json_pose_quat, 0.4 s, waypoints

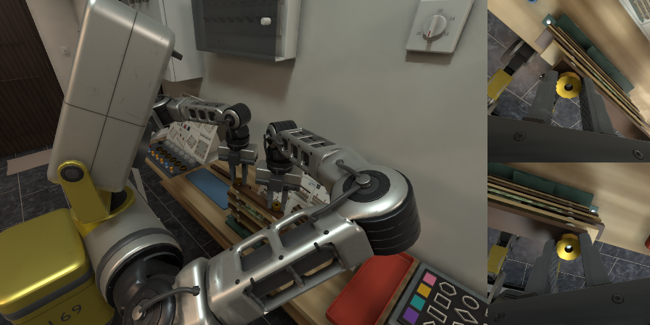R 408 -91 985, 0 1 -100, 52 -85 0, 24. L 406 70 984, 0 0 -100, 53 -85 0, 25. Base. Camera 22 -416 1425, 55 66 -52, 76 -65 -1
{"right": {"position": [0.408, -0.091, 0.985], "rotation": [0.003, -0.963, -0.271, -0.003], "gripper": 0.024}, "left": {"position": [0.406, 0.070, 0.984], "rotation": [0.002, 0.961, 0.276, -0.001], "gripper": 0.025}, "base": [0.000, 0.000, 0.000]}

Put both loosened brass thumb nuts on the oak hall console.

{"right": {"position": [0.412, -0.094, 1.033], "rotation": [0.004, -0.963, -0.268, -0.002], "gripper": 0.020}, "left": {"position": [0.407, 0.085, 1.015], "rotation": [0.002, 0.960, 0.278, -0.001], "gripper": 0.020}}
